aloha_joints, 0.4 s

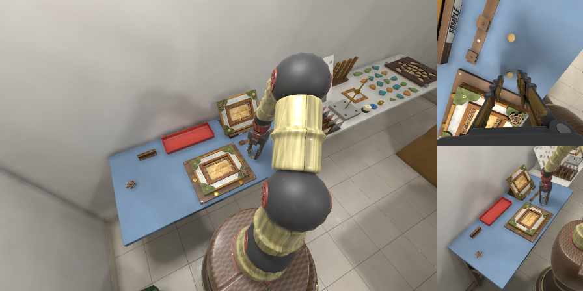R joints 38 12 42 97 0 30 -153, 418 -301 49, 0 1 -100, -91 -42 0, 33. Torso joints 268. Base. Camera 39 150 899, 50 -30 -81, -52 -86 0
[0.665, 0.202, 0.728, 1.697, 0.007, 0.517, -2.677, 0.25, 0.268, 0.000, 0.000, 0.000]

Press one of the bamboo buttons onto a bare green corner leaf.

[0.663, 0.234, 0.743, 1.681, 0.008, 0.487, -2.676, 0.25, 0.267, 0.000, 0.000, 0.000]
